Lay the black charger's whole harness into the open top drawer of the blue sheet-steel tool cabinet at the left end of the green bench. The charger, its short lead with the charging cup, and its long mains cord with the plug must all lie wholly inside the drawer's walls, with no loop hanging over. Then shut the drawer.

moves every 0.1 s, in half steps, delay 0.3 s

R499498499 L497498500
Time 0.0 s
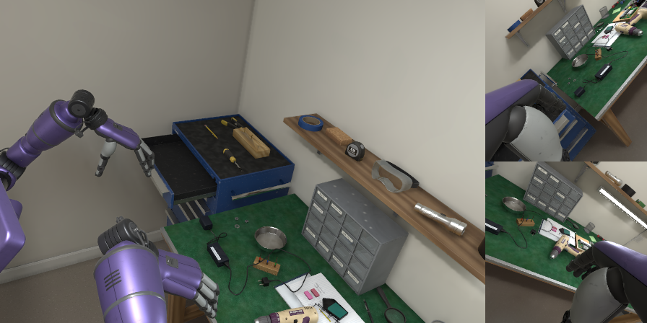C532 R487757448500600500597500524168t526482716i537682718m507683719r478684713l451681680e484692322 L410751601500600500403500476168t526519716i537318718m507317719r478316713l451319680e288759591

hold
Li502500500m501500500r500518502l500504502
L497498497i503500500m502500500r501572489l503539511
Li504500500m503500500r503601448l510593492
Lm503500500r504581408l513602442
Lr504534429l508560421
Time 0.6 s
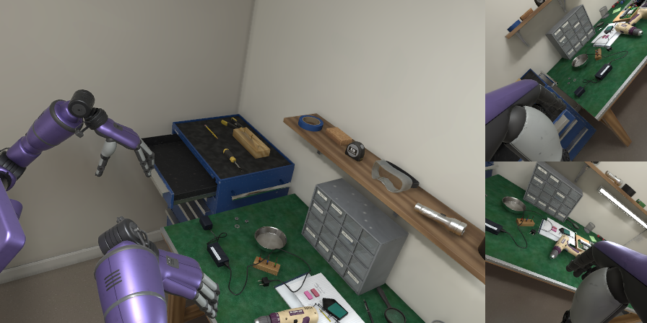C532 R487757448500600500597500524168t526482716i537682718m507683719r478684713l451681680e484692322 L410751602500600500403500476168t526518716i538318718m508317719r478331714l451324683e288759591

Ll502513443
Ll500499480
Lt500499500i500502501m500501500r500499492l501498492
L505498507t500491502i500512501m500509500
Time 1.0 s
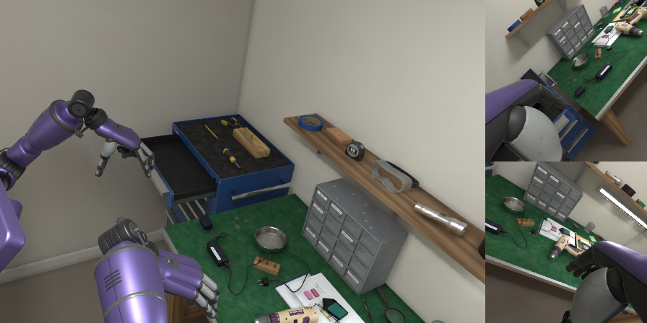C532 R487757448500600500597500524168t526482716i537682718m507683719r478684713l451681680e484692322 L410751601500600500403500475168t526519716i541318718m511317719r482431624l463435618e288759591

L516500518500498500500t500486502i500514501m500512500
L533502530500496500500t500487501i500511499m500512500
L543504539500496497500i500510499m500512500
L553508548501494496500i500512500m500512500
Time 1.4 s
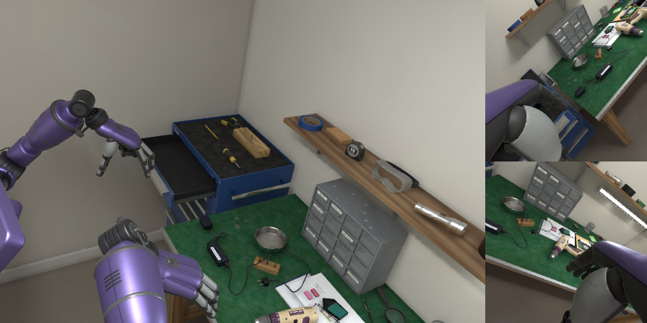C532 R487757448500600500597500524168t526482716i537682718m507683719r478684713l451681680e484692322 L411751603500600500403500475162t526514717i541328720m511323719r483430616l463432605e288759591

L561514558503492494500i500513500m500512500
L568522565504490496500t500496498i500513500m500512500
L569528567504488493500t500490500i500512500m500512500
L567536566505488491500t500488500i500506500m500512500
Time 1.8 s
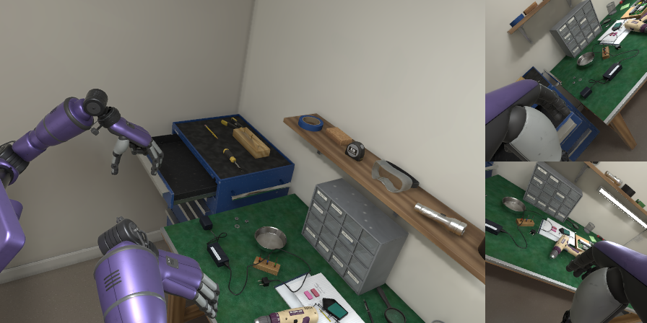C532 R487757448500600500597500524168t526482716i537682718m507683719r478684713l451681680e484692322 L422753612499600499404499472134t526502719i541343719m511340719r483430616l463432605e291752594

L563546565507486490500t500488500i500505500m500505500
L557560557508484488500t500489500m500505500
L548574549508484488500t500489500
L533582535508484488500t500497500i500503500m500504500r500500499l500500499
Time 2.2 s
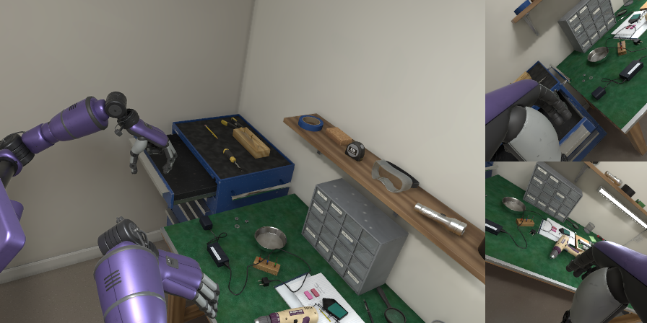C532 R487757448500600500597500524168t526482716i537682718m507683719r478684713l451681680e484692322 L435759624498600498406498467112t526493718i541356719m511354719r483430616l463432605e297740596

L515588519506484487500t500487500i500508500m500508499r500499495l500499496
L500590503506486487500t500497500i500501500m500501500r500500499l501500500e480528495
L490590493507490490500i500497500m500497500r500500502l500500502e481528494
L475574486504492493500
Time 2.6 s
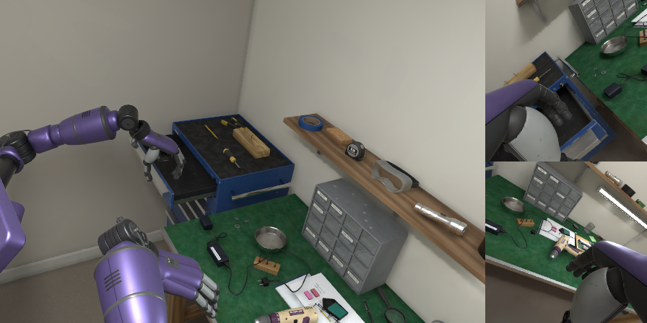C532 R487757448500600500597500524168t526482716i537682718m507683719r478684713l451681680e484692322 L447776636501600500410501456094t526481718i541360719m511359719r483430615l463432604e299737597

L458548475r500500501l500500501
L446520467
L440506462
L439506461m500504500
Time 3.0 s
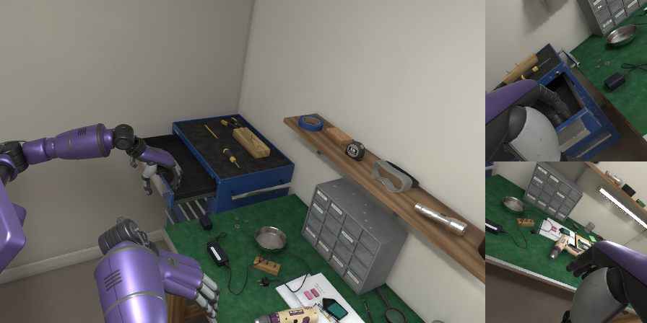C532 R487757448500600500597500524168t526482716i537682718m507683719r478684713l451681680e484692322 L444793635506600504414507449092t526477718i541359719m511359719r483430616l462432605e292748595

L443504465e485510492
L452502470
L463500475
L477500484i501501500
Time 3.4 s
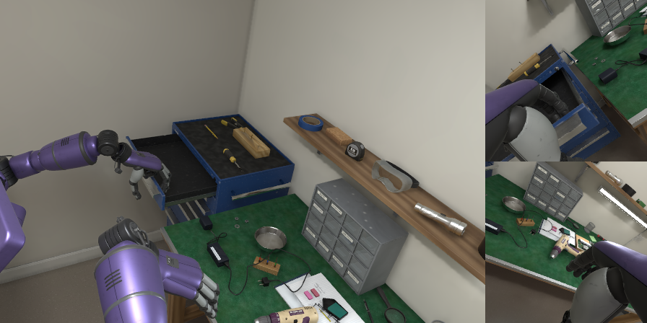C532 R487757448500600500597500524168t526482716i537682718m507683719r478684713l451681680e484692322 L432795628509599505415510449093t526477718i541358719m511358719r483430616l462432605e282764588

hold
L500498497497500506500i500499500
Li500499500
hold
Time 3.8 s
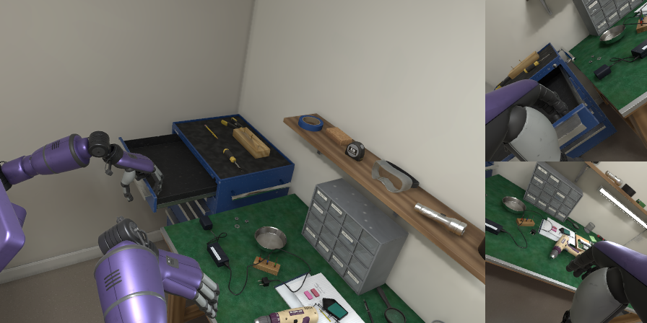C532 R487757448500600500597500524168t526482716i537682718m507683719r478684713l451681680e484692322 L425795624508600505414510449092t526478718i541359719m511359719r483430616l462432605e276771584

hold
hold
L497498497
L497496497
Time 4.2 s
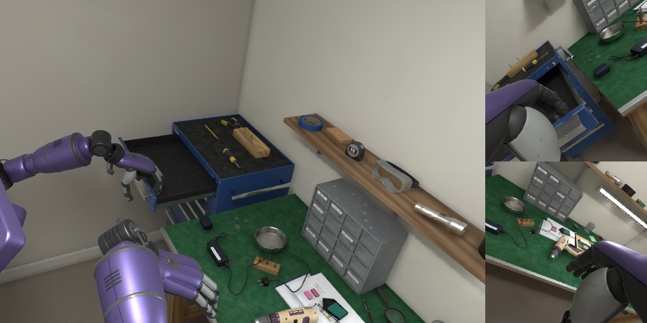C532 R487757448500600500597500524168t526482716i537682718m507683719r478684713l451681680e484692322 L425795624506600504414507449093t526478718i542358719m511359719r483430616l462432605e278769585

L497496497
hold
hold
L506476497
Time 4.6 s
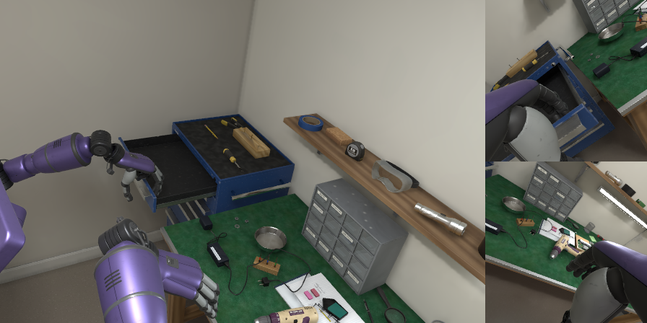C532 R487757448500600500597500524168t526482716i537682718m507683719r478684713l451681680e484692322 L425795623506600504414507449093t526478718i542358719m511359719r483430616l462432605e278769585

L517452493
L531426487m500499500
L544418481500502500500
L567440471
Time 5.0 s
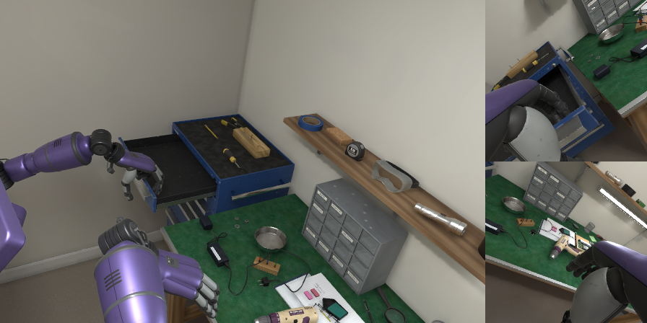C532 R487757448500600500597500524168t526482716i537682718m507683719r478684713l451681680e484692322 L426792623506600504414507449093t526478718i542358719m511359719r483430616l462432605e278768585

L586470459500500500500
L595492448
L595494446501500499500
L592494443500500497500
